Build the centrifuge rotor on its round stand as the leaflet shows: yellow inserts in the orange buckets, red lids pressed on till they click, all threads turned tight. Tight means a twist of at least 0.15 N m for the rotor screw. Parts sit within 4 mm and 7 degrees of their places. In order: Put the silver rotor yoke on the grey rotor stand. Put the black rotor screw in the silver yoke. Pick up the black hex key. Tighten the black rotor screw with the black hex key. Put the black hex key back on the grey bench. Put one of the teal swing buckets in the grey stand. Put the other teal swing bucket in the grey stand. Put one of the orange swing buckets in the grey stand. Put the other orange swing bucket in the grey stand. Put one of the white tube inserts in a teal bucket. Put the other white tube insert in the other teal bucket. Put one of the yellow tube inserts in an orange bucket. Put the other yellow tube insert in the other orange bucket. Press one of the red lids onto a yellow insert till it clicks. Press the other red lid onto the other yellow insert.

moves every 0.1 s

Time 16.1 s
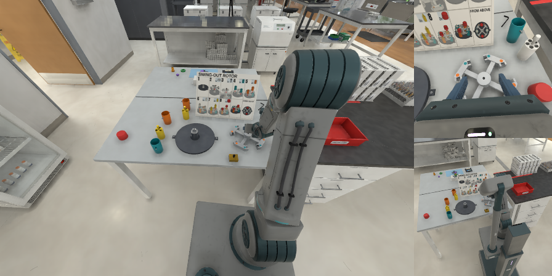C550 R565647389507572569600500491072e544530306 E506550

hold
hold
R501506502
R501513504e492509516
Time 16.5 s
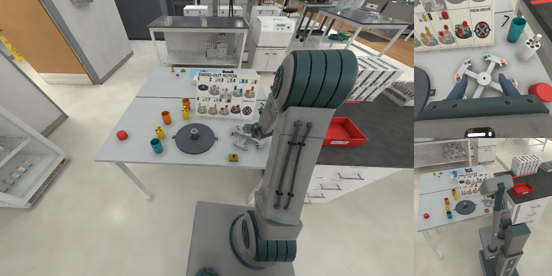C550 R565648390507572569600500491072e544531307 E506550

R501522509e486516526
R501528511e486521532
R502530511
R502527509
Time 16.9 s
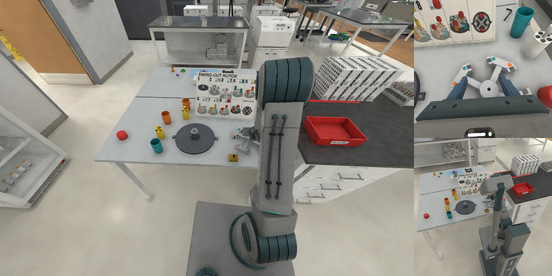C550 R565658394506572569600500491072e539539319 E506550

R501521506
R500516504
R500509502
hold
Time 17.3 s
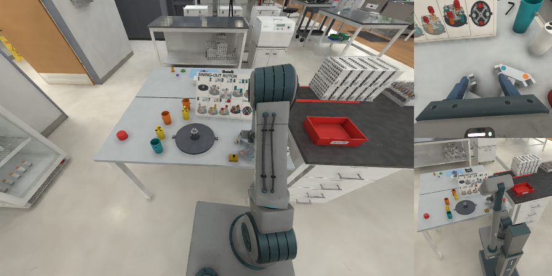C550 R566665396506572569600500490072e538544325 E506550

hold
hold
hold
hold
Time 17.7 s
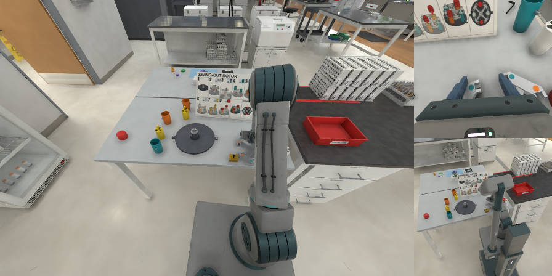C550 R565666396506572569600500491072e538544325 E506550

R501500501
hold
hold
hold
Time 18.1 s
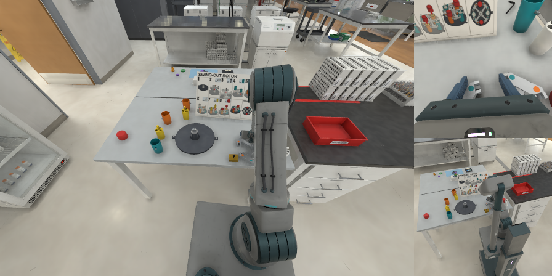C550 R566666396507572569600500490072e538545326 E506550

R500493500
R500486498499501500500
R503480488498503500500e495483480
R506479476496505500500e493479474
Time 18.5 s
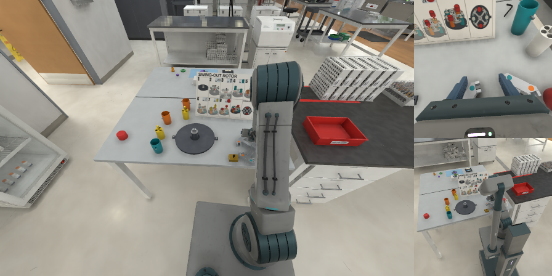C550 R566661394508573568599500488072e537541321 E506550

R508482465494507501500e492479471
R510485459494507501500e496480470
R510490459495507501500
R509493462495506501500
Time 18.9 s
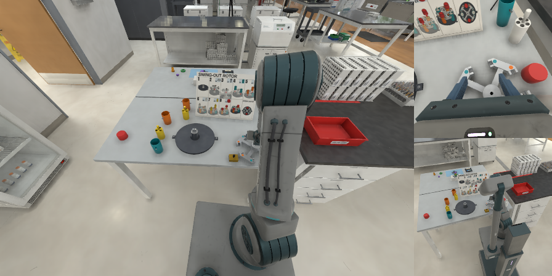C550 R570654378513578561598500479072e536532309 E506550

R507496471496505501500
R505498481497504501500
R502501491498502500500
R501501497
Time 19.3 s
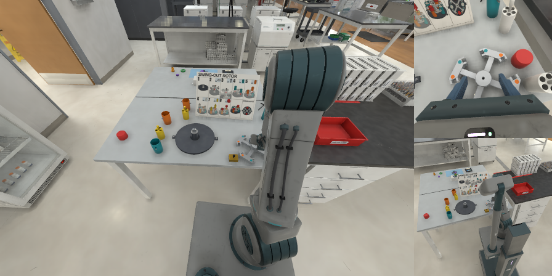C550 R572653369516581557596500473072e537529303 E506550

hold
hold
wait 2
R500499500
hold
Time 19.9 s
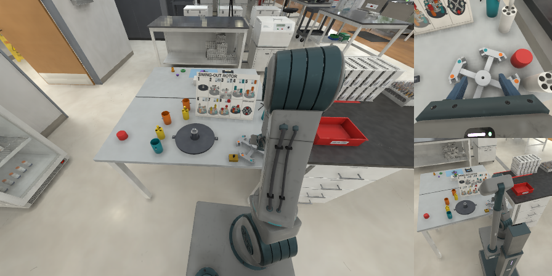C550 R572653369516581557596500473072e537529303 E506550

R500499499
hold
hold
hold
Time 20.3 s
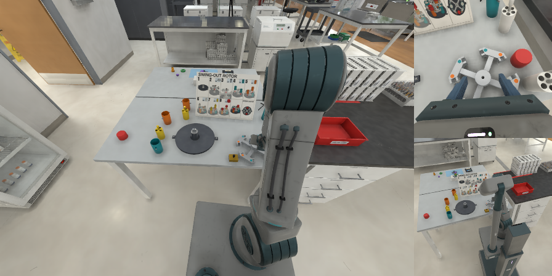C550 R572653369516581557596500473072e537529303 E506550

R501507503
R501514505
R501522508
R501525508
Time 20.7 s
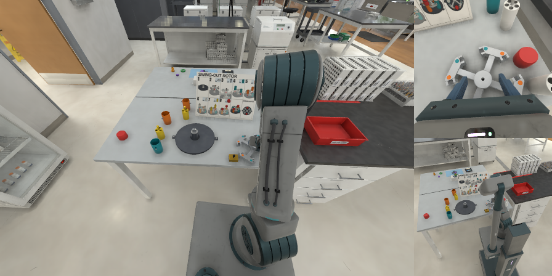C550 R572660371516581557596500473072e535532310 E506550

R501523507
R501518505
R501509502
R500503501
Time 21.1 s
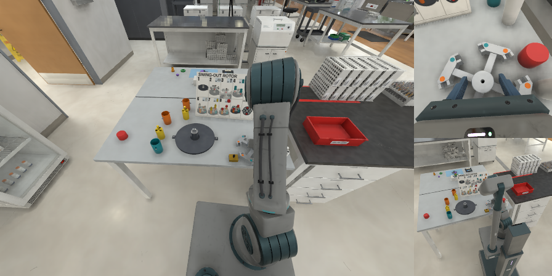C550 R573666373516581557596500473072e534539318 E506550

hold
hold
R500500500500500500460
R500500500500500500460
R500500500500500500460
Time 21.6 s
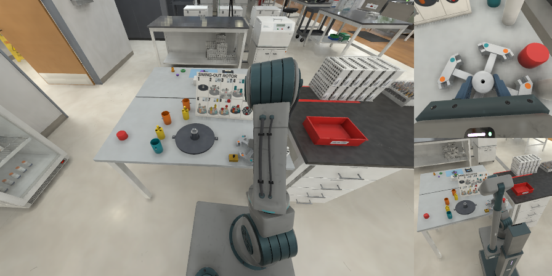C550 R573666373516581557596500473047e534539319 E506550

R500500500500500500490
R500495500500500500490
R499487500500499500490
R494476502500494500500
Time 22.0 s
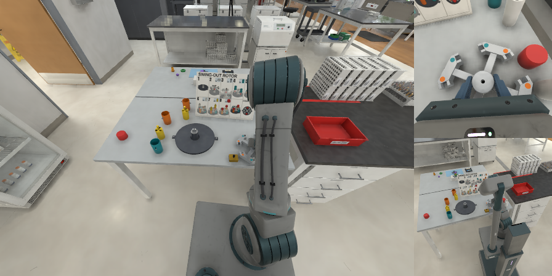C550 R572663373515581556597500475047e534537316 E506550

R485467504501489500500
R478465506501485500500
R471470507501482500500
R468477508501481500500
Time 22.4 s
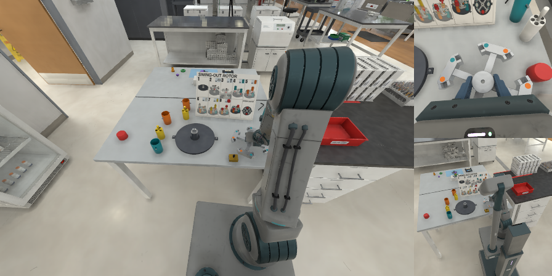C550 R562652376501581558600500498047e540529303 E506550

R465482509501481500500
R463485510501482500500
R462487510501482500500
R462490509500481500500
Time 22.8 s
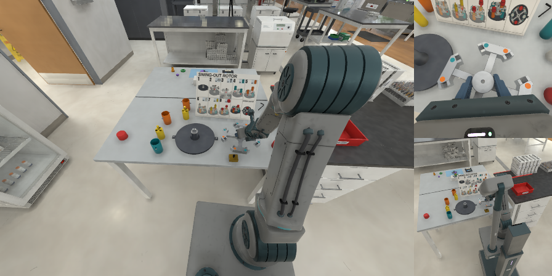C550 R546647380485581557597500526047e543527299 E506550

R462490510500481501500
R461491509501482501500e494503505
R460492509501482500500e491504506
R460493508501481500500
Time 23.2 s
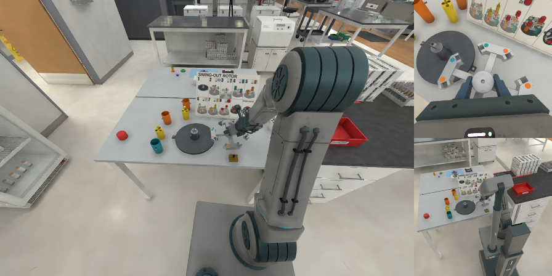C550 R530645384470581550586500551047e541528301 E506550

R462493508501481500500
R463493508501482500500
R461493508500482500500
R461493509500482500500
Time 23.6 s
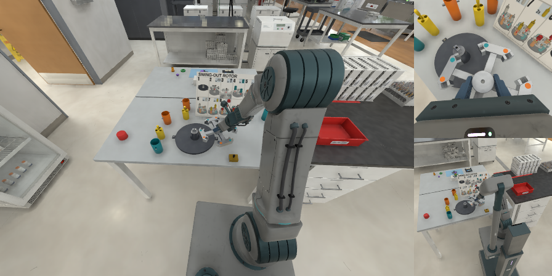C550 R513643388458581540568500573047e538530305 E506550

R462494508500481501500
R464494507501482501500
R466494507501483500500
R472495506501486500500
